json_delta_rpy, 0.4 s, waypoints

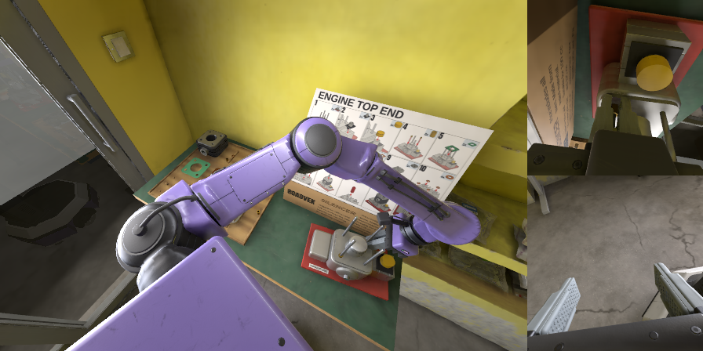R -100 -287 486, -82 0 -57, 0 100 0, 94. L 485 1 920, -13 32 -94, -92 -39 -1, 10. Base. Head 48 50. Camera 102 57 1488, 43 47 -77, 74 -68 0

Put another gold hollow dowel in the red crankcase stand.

{"right": {"position": {"x": -0.3, "y": 0.1, "z": -0.1}}, "left": {"position": {"x": -1.0, "y": 0.0, "z": -1.0}, "grip": 0.23}}
